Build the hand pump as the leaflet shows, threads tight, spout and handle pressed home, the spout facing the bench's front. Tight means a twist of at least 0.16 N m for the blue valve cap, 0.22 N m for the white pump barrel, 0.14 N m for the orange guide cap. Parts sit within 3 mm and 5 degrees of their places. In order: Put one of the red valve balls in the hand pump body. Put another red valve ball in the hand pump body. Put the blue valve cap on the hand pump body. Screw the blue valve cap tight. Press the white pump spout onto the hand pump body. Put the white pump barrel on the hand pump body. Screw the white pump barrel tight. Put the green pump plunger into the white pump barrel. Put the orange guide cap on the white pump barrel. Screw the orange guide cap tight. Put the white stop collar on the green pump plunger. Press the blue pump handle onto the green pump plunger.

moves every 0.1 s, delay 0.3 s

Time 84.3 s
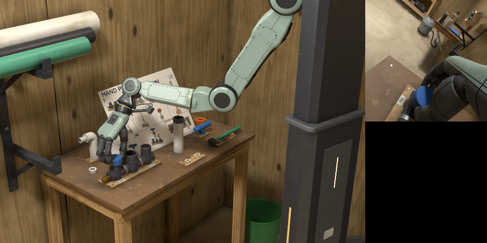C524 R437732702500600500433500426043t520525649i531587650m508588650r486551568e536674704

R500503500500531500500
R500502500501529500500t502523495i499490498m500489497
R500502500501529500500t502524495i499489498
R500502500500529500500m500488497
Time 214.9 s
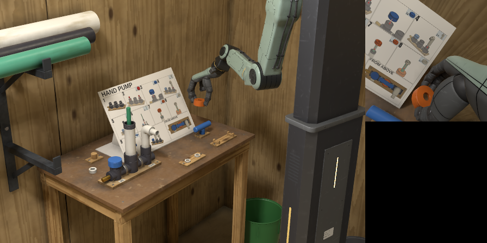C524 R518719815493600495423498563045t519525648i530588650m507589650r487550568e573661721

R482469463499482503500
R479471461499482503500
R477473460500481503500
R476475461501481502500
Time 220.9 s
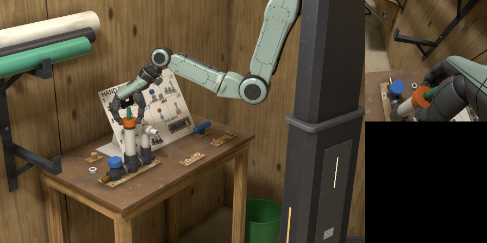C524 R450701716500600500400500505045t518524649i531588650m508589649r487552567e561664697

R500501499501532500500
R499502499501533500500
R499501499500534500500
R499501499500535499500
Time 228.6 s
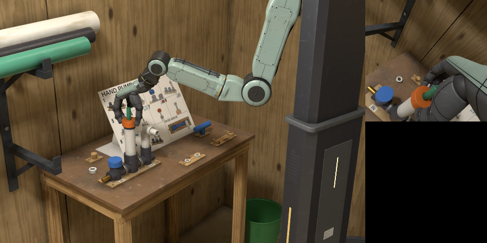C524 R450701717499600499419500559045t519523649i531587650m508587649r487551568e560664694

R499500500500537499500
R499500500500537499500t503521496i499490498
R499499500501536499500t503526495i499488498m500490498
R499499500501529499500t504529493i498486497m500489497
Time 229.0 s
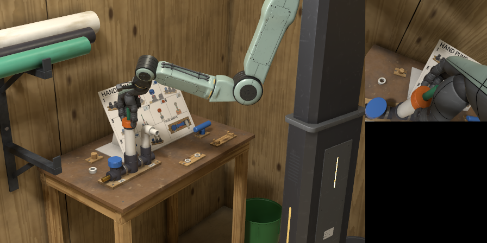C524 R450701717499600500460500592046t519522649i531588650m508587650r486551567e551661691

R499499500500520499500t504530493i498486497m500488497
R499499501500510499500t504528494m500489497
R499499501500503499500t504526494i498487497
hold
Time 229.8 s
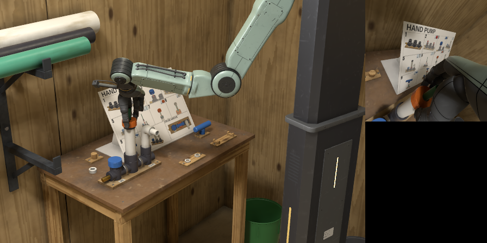C524 R450701717499600500520500598045t519523649i530587650m507587650r486551567e534654689

R499499500500498499500i500501500
R499500500500496499500m500501500
R500500500500490500500t500500499i500501500m500501500
R500500500500482500500t500497500i500503500m500503500
R501500500500471500500t500496500i500504500m500504500
R501500500500463500500
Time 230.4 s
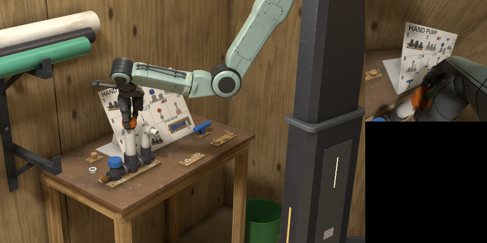C524 R449701717500600500515500599050t518520649i531589650m507589650r486551567e534654689

R501500500500461500500t501500500r500498505
R500500501499462501500m501501500r501499506
R500500500499464501500t501502500r500500508
R500500500500466501500r500499507
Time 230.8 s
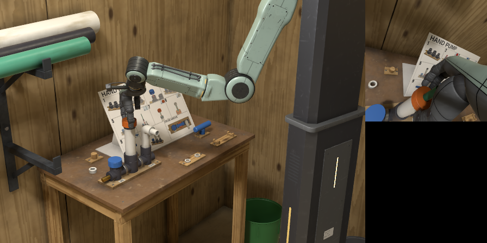C524 R450701717501600500469500595057t518517649i531593650m507593650r486551567e545659690

R500500500500468501500
R501501500500469500500r501498504
R501501500500469500500
R500500500499470501500
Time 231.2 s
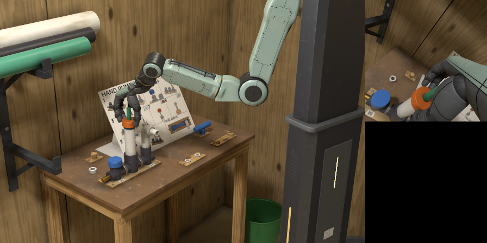C524 R449701717500600500424500565056t519518649i531593650m508593650r486549577e558663693

R500500500499470501500
R500500500499470500500
R500500500499470500500
R500500500500469500500
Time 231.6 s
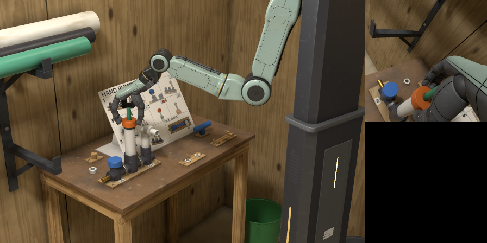C524 R450701717500600500403500522056t519518649i531593650m508593650r487548580e562664695

R500501500500467500500
R500500500499466500500
R500500501499465499500
R500500501500462499500
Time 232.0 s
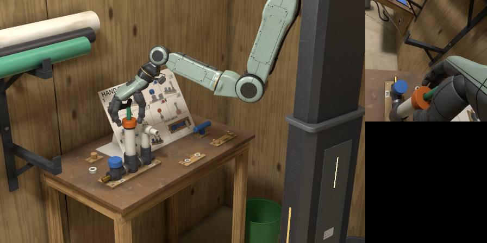C524 R450701716500600501403500475056t519518649i531593650m508593650r487548580e558663699

R500500500500460499500
R500500500500459499500
R500500500500458499500
R501499500500459499500
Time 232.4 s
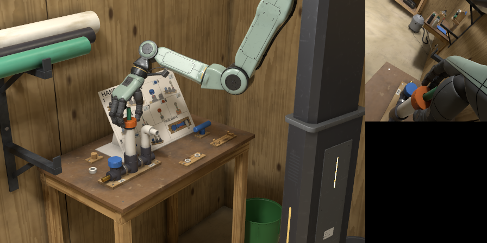C524 R450701716500600500432500426056t519518649i531593650m508593650r487548580e546658707

R501499500500461499500
R501499500500468499500
R500499499500478499500
R500500500500489499500
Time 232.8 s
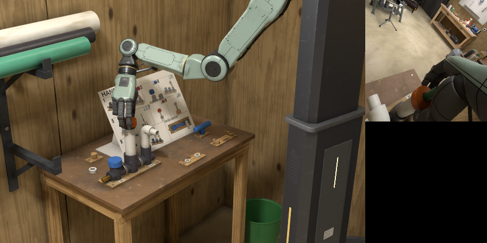C524 R450701717499600500489500401056t519518649i531593650m508593650r487548580e529649714

R501500500
hold
hold
Rt500502500i500498500m500498500
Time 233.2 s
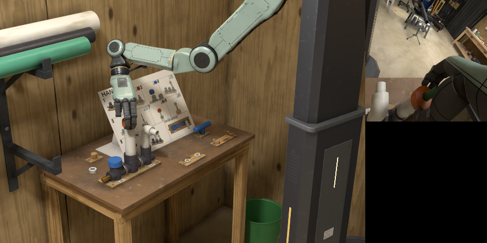C524 R450701716500600500518500402056t519518649i531593650m508593650r487548580e520641715

R500500500500501500500t500505500i500495500m500495500
R500500500500502500500m500495500
R500500500500503500500t500499500i500495500m500495500
R500500500500509500500t501515498i499494499m500494498r500501499
R500500500500517500500t503537490i498484496m499485494r500500497
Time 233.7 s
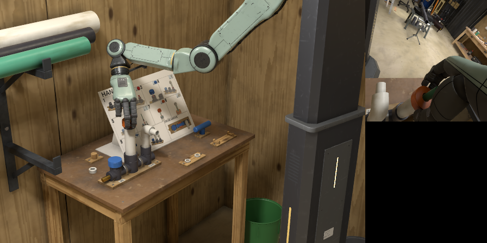C524 R450701716500600500517500401052t520519649i531591650m508591650r487548580e520641715

R500500500500526500500t506555478i497475492m499476490r500500496
R500500500500534500500t506552480i498476493m499478491
R501500500500537501500t505550482i498475493m499477492r500500496
R500500499500538501500t504544485i498477494m499479493
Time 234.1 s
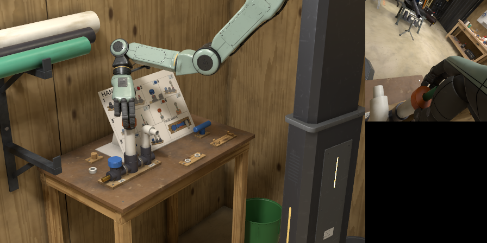C524 R450701716500600500502500400046t519522648i530587650m508587649r487549578e523644715

R500500499500538500500t504538489i498481496m500483495r500500497
R500500499500537500500t503531492i498485497m500486496r500501497
R500500499501537501500t503523495i498489498m500490497r500501497
R500500499501537501500t502516498i499492499m500493499r500501497
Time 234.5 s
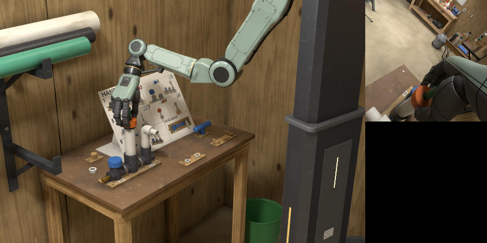C524 R450701717500600500449500414044t519523648i531587650m507587649r487548574e538654711

R500500500500536500500t502511498i499495499m500496499r499501497
R500500500500534500500t502510499
R500501500501532500500t502512498i499494499r500501498
R500500500501530500500t502518497i499491499m500492498r500502500
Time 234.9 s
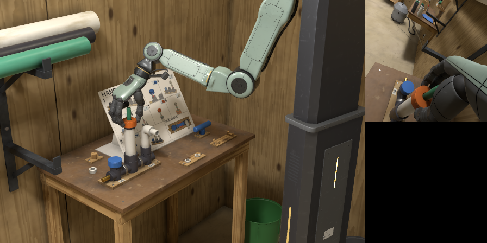C524 R450701717500600500410500455046t519522649i531588650m508587650r487549570e553661703

R500500500501530500500t503528493i499486497m500488496r500501500
R500500500501530500500t503533492i498484497m500485496
R500500499501530500500t503531492m500486496
R499500500501530500500
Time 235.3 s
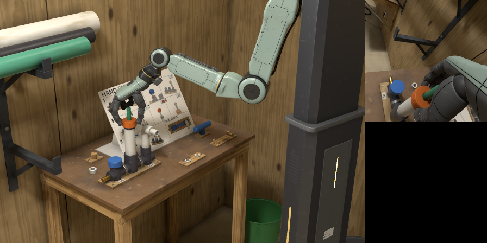C524 R450701717500600499400501504047t519522649i531588650m508588650r486551567e560663697

R499500500501531500500t503528493i498485497m499487496
R499500500501532499500t503526494i499487497m499488497
R499500500501533499500t503524495i499488497m500489497
R499500500501534499500t503523496i499488498m500490498
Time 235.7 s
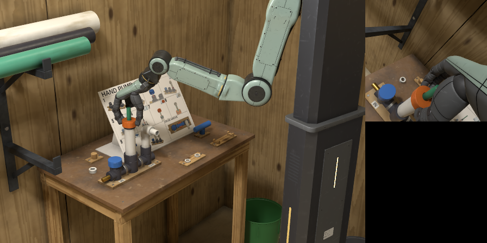C524 R450702717500600499413500549045t519523649i531587650m508587650r486551568e562664694

R500500500500536499500t503522496i499489498
R500500500500537499500m500491498
R499500500501537499500t502521496
R499500500501536499500t502520496i498490498
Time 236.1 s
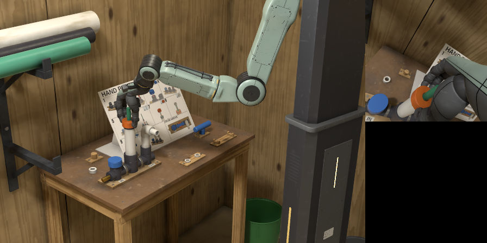C524 R450702717499600500447500585046t519522649i531587650m508587650r486551568e554662692

R499500501500529499500t502519497m500492498
R499500501500520499500i499491498
R500500500500510499500t503518497
R500500500500503499500t504520497
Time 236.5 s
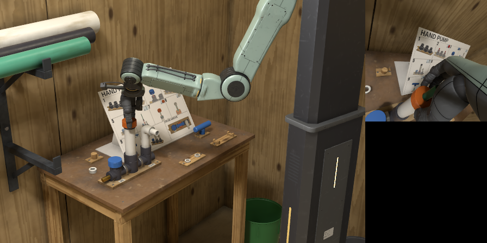C524 R450702717499600500501500600046t519522649i531587650m508587650r486551568e540657689

Rt504521496i499491498
Ri498490498
Rt502515498i499493499m500494499
Rt500504500i500498500m500498500
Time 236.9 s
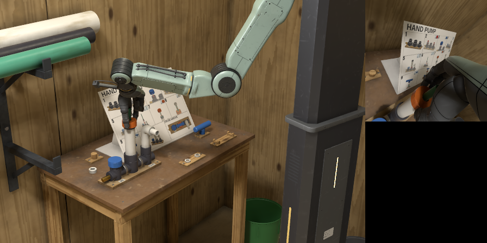C524 R450702717499600500520500598046t519522649i531587650m508587650r486551568e534654689

Rt500499500i501500500m500501500
R499500500500499500500i500501500
R499500500500496500500t500499500m500501500
R500500500500490500500i500501500m500501500
R501500500500482500500t500497500i500503500m500503500
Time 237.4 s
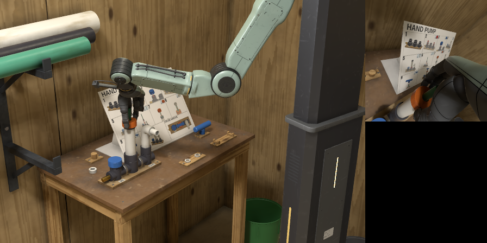C524 R450702717500600500520500598049t519520649i531588650m508588650r486551568e534654689

R501500500500471500500t500496500i500504500m500505500
R500500500500463500500t500498500r500499501
R501500500500461500500t500501500r500498506
R501500501500462501500t501502500r500497508
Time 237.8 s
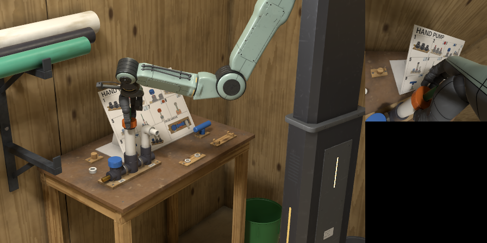C524 R450702717500600500498500600053t519518649i531591650m508591650r486551568e538656689

R500500500499465501500m500499500r500498508
R500500500499467501500r500500506
R500500500500468501500t500501500r500500504
R500501500500469501500
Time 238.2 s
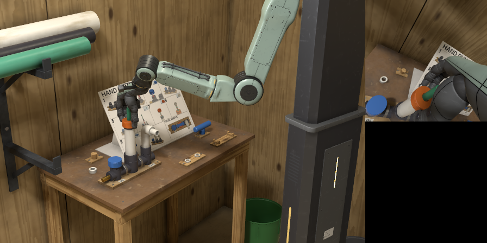C524 R450702717501600500443500582056t519518649i531593650m508594650r486548574e553662692

R500501500500469500500
R500500501499470500500
R500500501499470501500
R500500500499470500500
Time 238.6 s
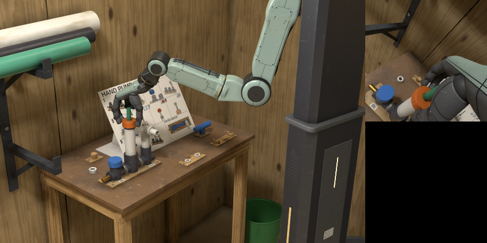C524 R450702717500600500411500545055t519519649i531593650m508593650r486548579e561664694

R500500500500469500500
R500500500500468500500
R500500500499468500500
R500500500499466500500
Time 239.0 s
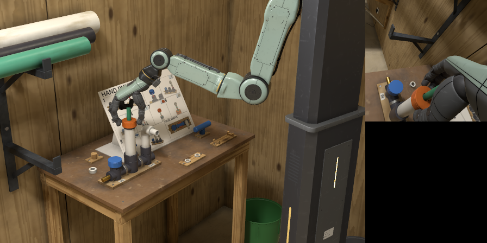C524 R450702717500600500400500499055t519519649i531593650m508593650r486548579e561664697

R500500500499464499500
R500500500500462499500
R500500500500460500500
R501500501499459499500
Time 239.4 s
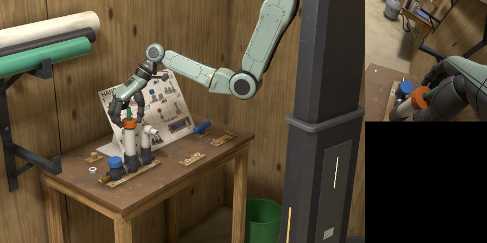C524 R450702716500600500414500449055t519519649i531593650m508593650r486548579e553661703

R501500501500459499500
R500500500500459499500
R500499499500461499500
R501499500500469499500
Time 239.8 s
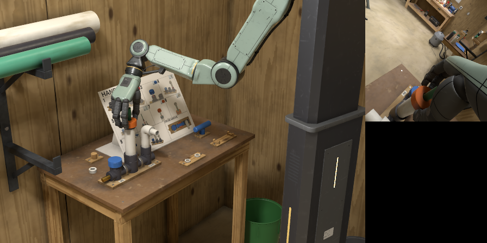C524 R450702717499600500459500409055t519519649i531593650m508593650r486548579e538654711

R501499500500478499500
R501499499500489499500
hold
hold
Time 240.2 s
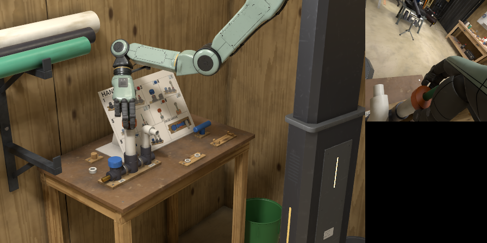C524 R450702716499600499511499401055t519519649i531593650m508593650r486548579e523644715

hold
Rt500503500i500497500m500497500
Rt500505500i500495500m500494500
R500500501500501500500t500501500i500495500
